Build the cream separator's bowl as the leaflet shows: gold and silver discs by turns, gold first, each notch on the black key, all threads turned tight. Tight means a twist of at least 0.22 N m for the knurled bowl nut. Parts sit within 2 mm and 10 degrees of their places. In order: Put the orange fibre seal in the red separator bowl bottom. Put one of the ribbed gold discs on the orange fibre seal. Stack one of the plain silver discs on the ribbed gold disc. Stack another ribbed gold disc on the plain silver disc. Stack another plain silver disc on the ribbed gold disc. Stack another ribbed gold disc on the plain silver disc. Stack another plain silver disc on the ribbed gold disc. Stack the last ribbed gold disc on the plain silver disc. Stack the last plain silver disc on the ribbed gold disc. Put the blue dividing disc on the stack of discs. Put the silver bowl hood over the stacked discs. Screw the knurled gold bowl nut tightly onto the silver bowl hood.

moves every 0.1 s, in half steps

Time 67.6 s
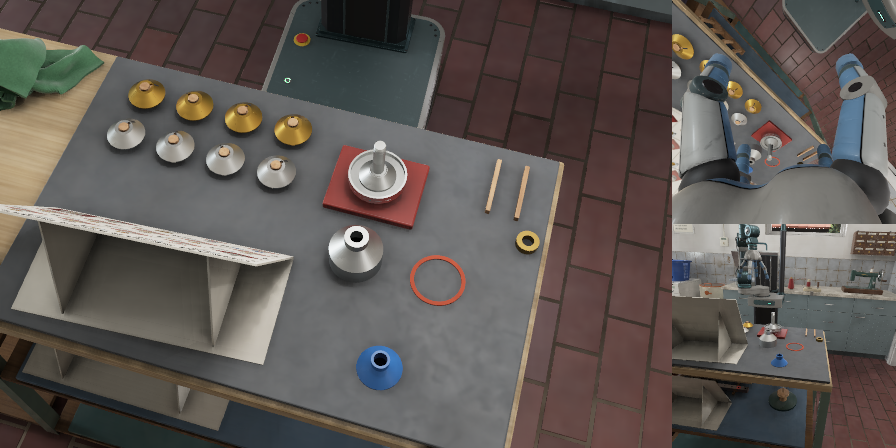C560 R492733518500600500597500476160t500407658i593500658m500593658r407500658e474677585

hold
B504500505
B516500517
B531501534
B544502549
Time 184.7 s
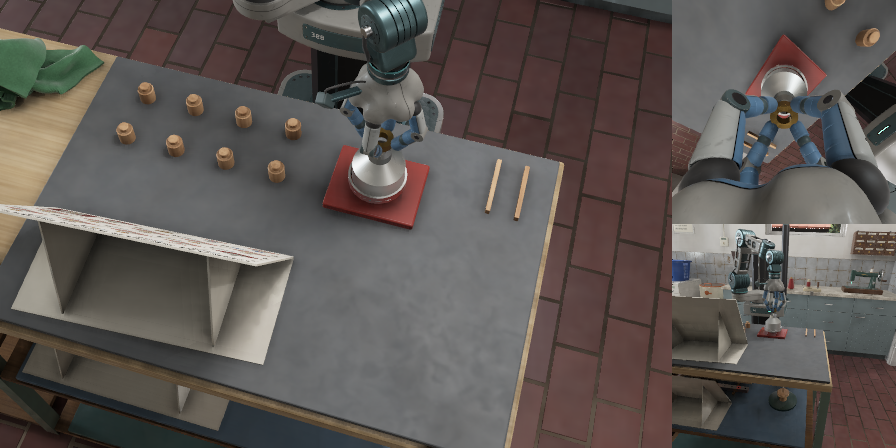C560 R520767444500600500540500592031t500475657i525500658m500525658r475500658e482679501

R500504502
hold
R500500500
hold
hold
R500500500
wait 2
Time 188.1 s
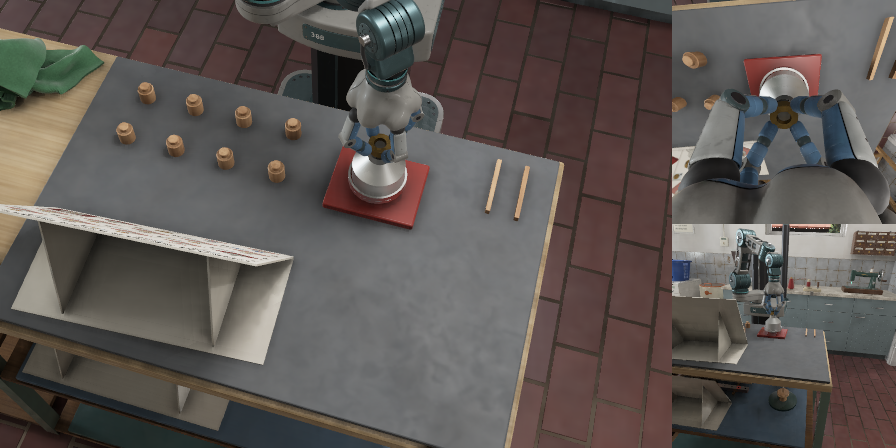C560 R519771444500600500543500410032t500475657i525500658m500525658r475500657e483679500

R500500502500614500500
R500500502500614500500
R500500502500614500500
R502500500500614500500
R502500500500614500500
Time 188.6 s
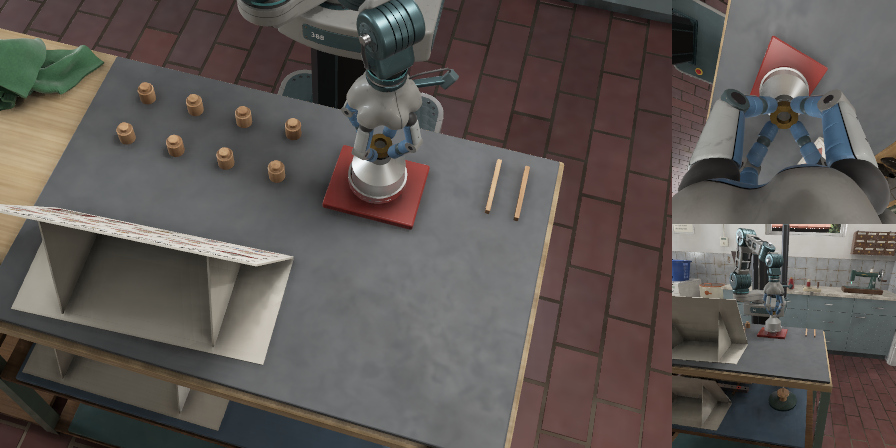C560 R519771444500600500435500424032t500475657i525500658m500525658r475500657e483678500

R502500500500614500500
R502500500500614500500
R502500500500614500500
R502500500500614500500
R502500500498614500500
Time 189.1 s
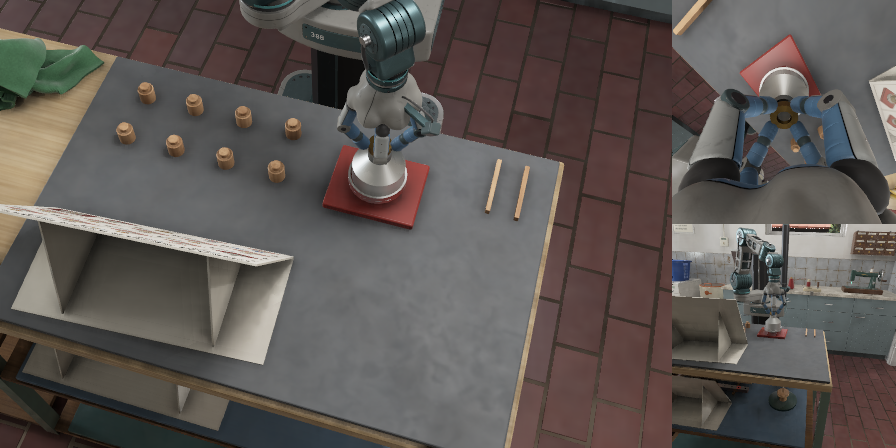C560 R519772444500600500401500517032t500475657i525500658m500525658r475500657e484678499

R502500500498606500500
R502500500500568498500
R502500500500526498500
R502500500500504500500
hold
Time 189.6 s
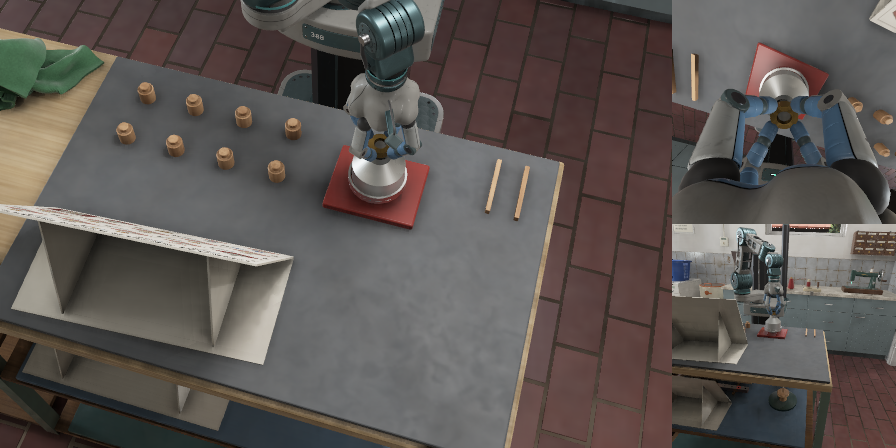C560 R519772444500600500422500563032t500475657i525500658m500525658r475500657e484677500

hold
R500500500500500500500
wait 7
R500500500500498500500t500505498i489499496m500490496r510499496
R502500500500496500500t500502500i497500499m500497499r503500499
R502500500500494500500t500499500i501500500m500501500r499500500
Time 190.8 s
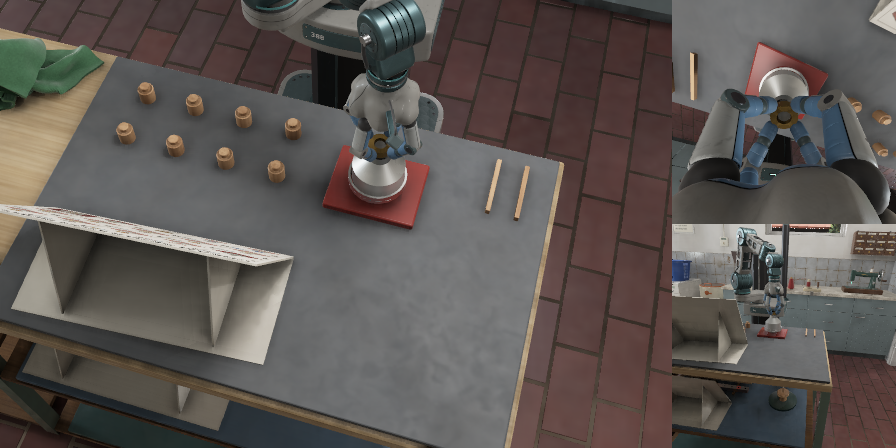C560 R520772444500600500422500562033t500474657i526500658m500526658r474500657e484677499

R500502500500488498500t500497500i503500500m500503500r497500500
R500502500500462498500t500496500i504500500m500504500r496500500
R500500500500432500500t500497500
R500500500500408500500t500498500i503500500m500503500r497500500
R500500500500396500500
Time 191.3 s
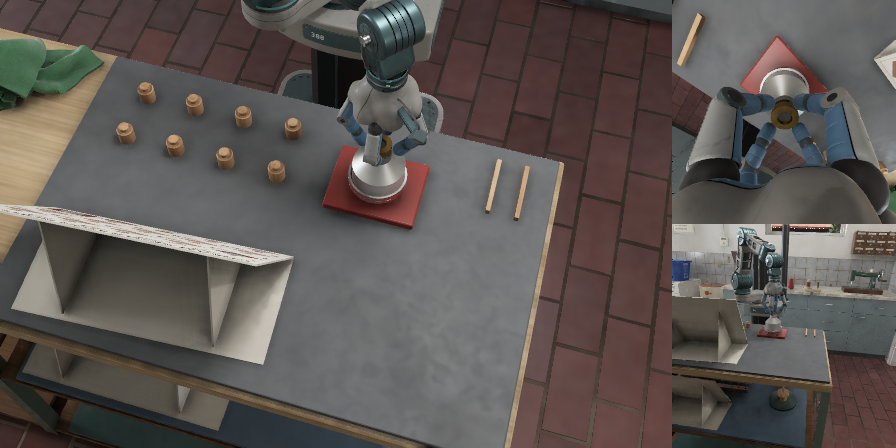C560 R520772444500600500402500522041t500470657i530500658m500531658r470500657e484677499

R498500500500390500500t500499500
R498500500500388500500t500499500r499500500
R500500500500388500500
R500500500500388500500
R500500500500388500500
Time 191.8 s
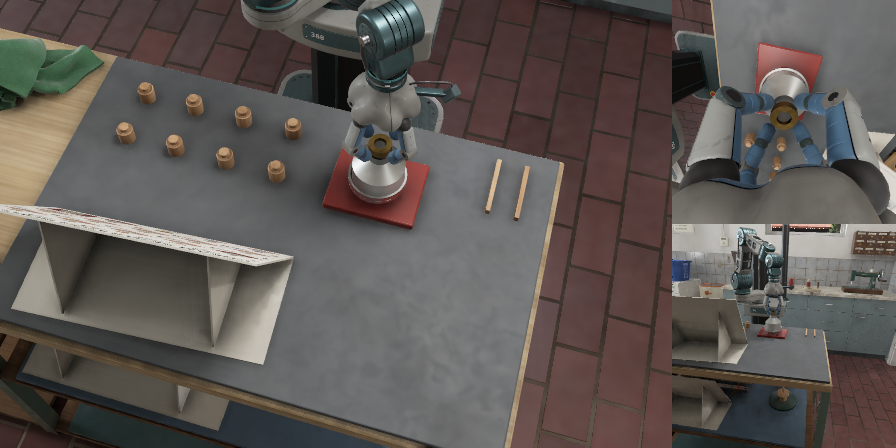C560 R520772444500600500423500436043t500469657i531500658m500532658r469500657e484677500

R500500500500388500500
R498500500500388500500
R500500500500388500500
R500500500500388500500
R500500500500388500500
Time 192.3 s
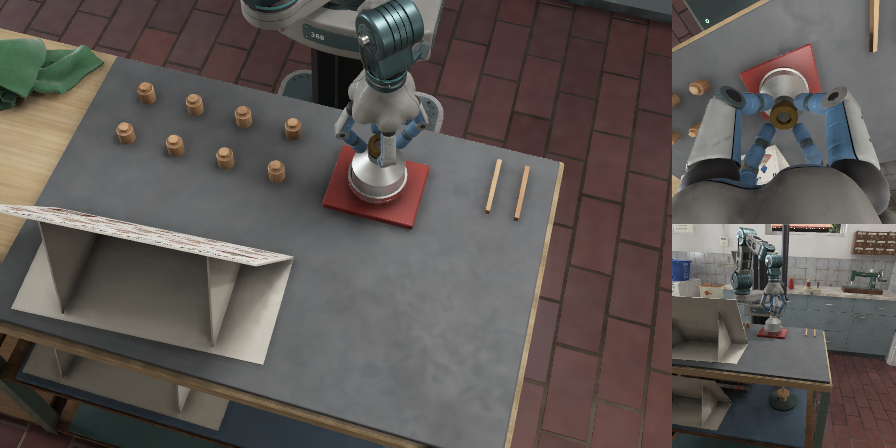C560 R520772444500600500524500403043t500469657i531500658m500532658r469500657e484677500

R500500500500388500500
R500498500500388500500
R500498500498388500500
R500500500498388500500
R500500500500386502500
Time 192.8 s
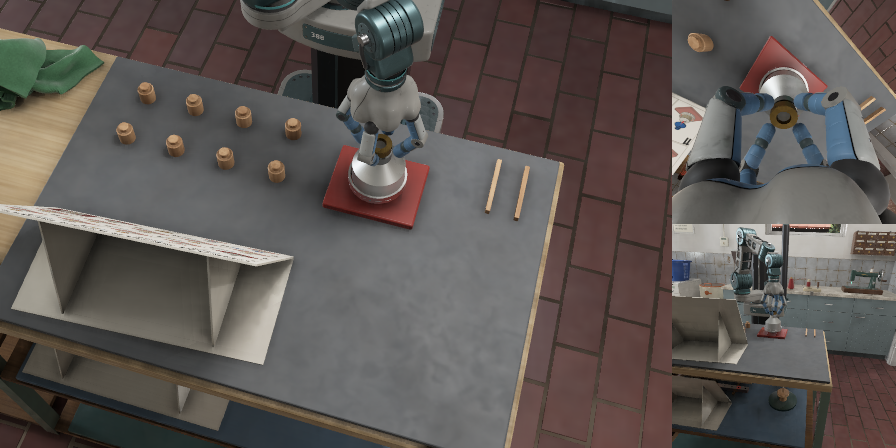C560 R519772444501600500595499470043t500469657i531500658m500532658r469500657e484677500

R500500500500388502500e498508500
R500500500500388500500
R498500502500388500500
R502500498500388500500
R502500498500388500500
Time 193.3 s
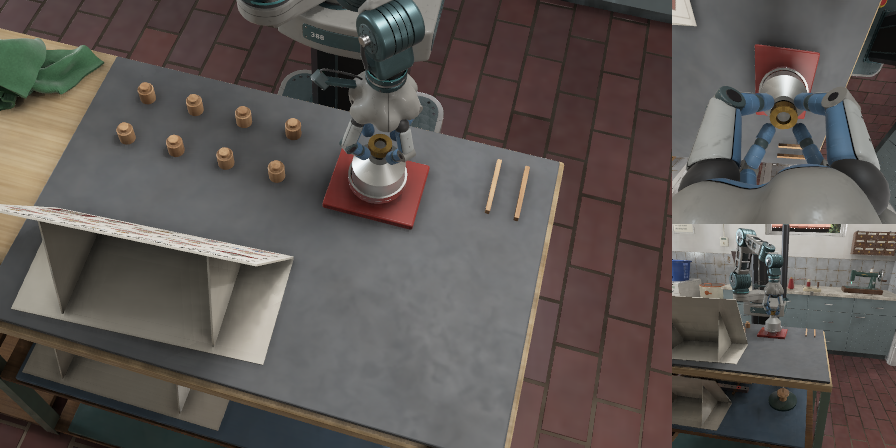C560 R519772444500600500575500566044t500469657i531500658m500532658r469500657e483678499

R500500500500388498500
R500500502500388498500
R500500500498388500500
R500500500498394500500
R500500500500432500500
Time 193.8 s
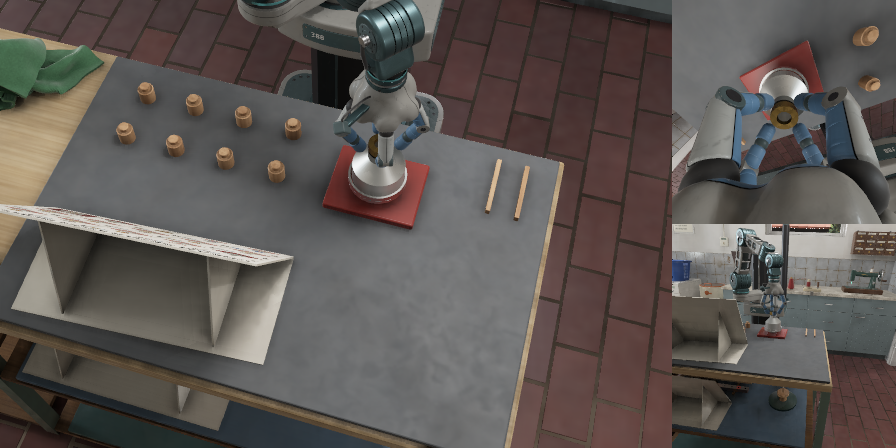C560 R520772444500600500485500599044t500469657i531500658m500532658r469500657e483678500

hold
hold
hold
Rt500511500i487500499m500487499r512500500
R500500500500502500500
